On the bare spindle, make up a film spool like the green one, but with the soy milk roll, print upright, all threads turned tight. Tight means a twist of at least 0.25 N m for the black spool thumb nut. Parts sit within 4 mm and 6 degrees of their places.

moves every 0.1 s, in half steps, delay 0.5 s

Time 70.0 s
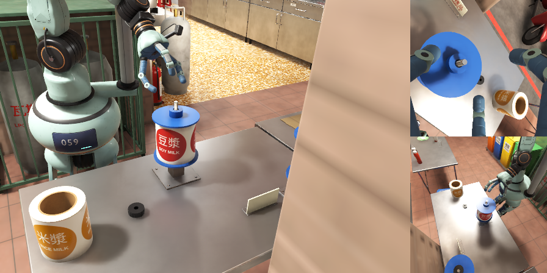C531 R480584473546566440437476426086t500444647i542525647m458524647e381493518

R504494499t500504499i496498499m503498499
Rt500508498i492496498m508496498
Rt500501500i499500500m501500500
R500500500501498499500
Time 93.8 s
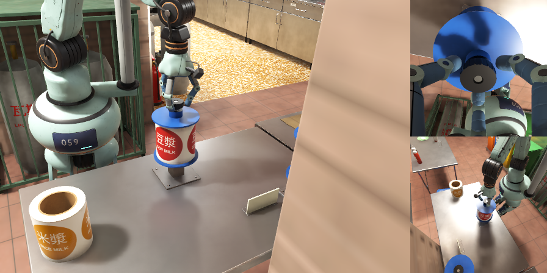C531 R486603469500600500403500477049t500468646i528516646m472516647e416501503

R500500500500390500500
R500500500500390500500
R500500500501388499500
R500500500503390500500
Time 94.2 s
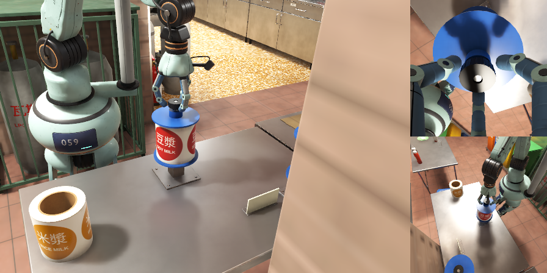C531 R486603469500600500462500408050t500467646i529516646m472516647e416500503

R500498500501390499500
R500500500501388499500
R499500499500392500500
R500500500500388500500
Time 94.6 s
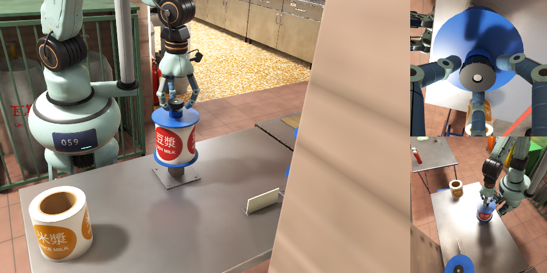C531 R486603469500600500543500410050t500467646i529516646m472516647e416500504

R500500500501388499500
R500500500501390499500
R500500500501388499500
R500500500501390499500
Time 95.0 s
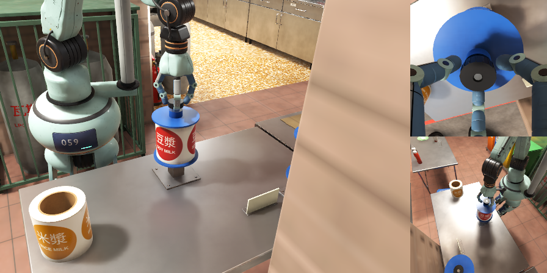C531 R486603469500600500596500471050t500467646i529516646m472516647e416500503

R500500500500390500500
R500500500500388500500
R500500500501388499500
R500500500501390499500
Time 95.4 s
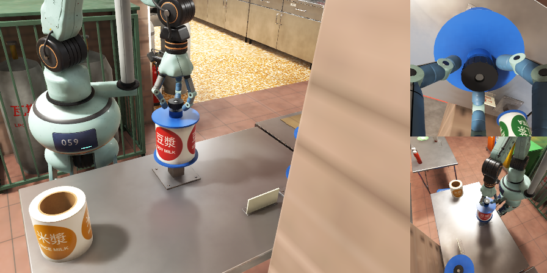C531 R486603469500600500585500552050t500467646i529516646m472516647e416500503

R500500500501392499500t500505500i496498500m504498500
R500500500501390499500
R500500500501398499500t500505500m504498500
R500500500500440500500t500505500i496498500m504498500
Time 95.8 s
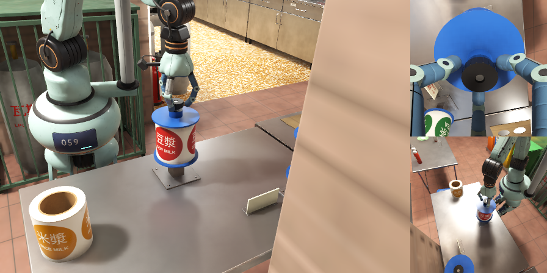C531 R486603469500600500529500596050t500467646i529516646m472516647e416501503

R500500500500482500500t500505500i496498500m500501500
Rt500501500i499500500m501500500
R500500500500500500500t500506497i492495497m510495496
R499500501500510500500t500511495i486491493m518490492
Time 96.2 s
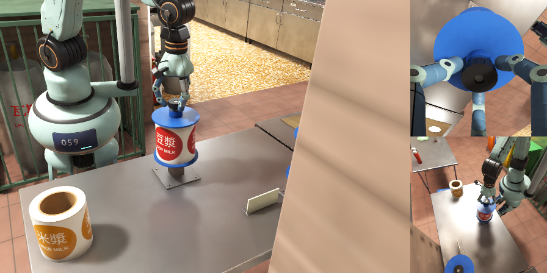C531 R486603469500600501440500580044t500471646i527515646m474515647e416501503

R500500500499550501500t500512495i485490493
R500500500499590501500i485492494
R500500500499608501500m515491494
R500498500499612501500t500512495i484492493m516490493
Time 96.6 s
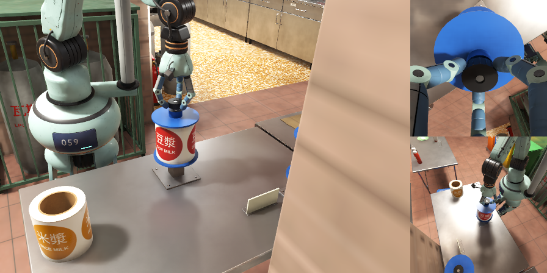C531 R486603469500600501421500561041t500474647i525515647m474515647e416501503

R500498500499610501500t500514494i481491492m518489492
R500500500499610501500t500516493i479490490m520488490
R500500500499610501500t500517493i478489490m521487490
R500498500499612501500
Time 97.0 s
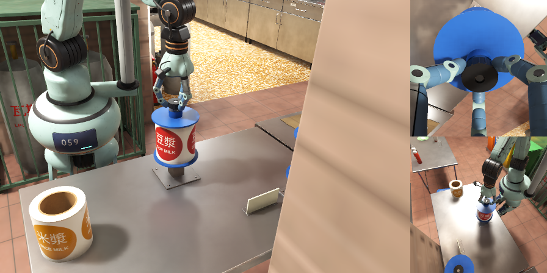C531 R486603469500600500439500579038t500474646i524513646m477514646e416501503

R500498500499612501500t500516493m520487490
R500500500499612501500
R500498500499610501500
R500498500499610501500
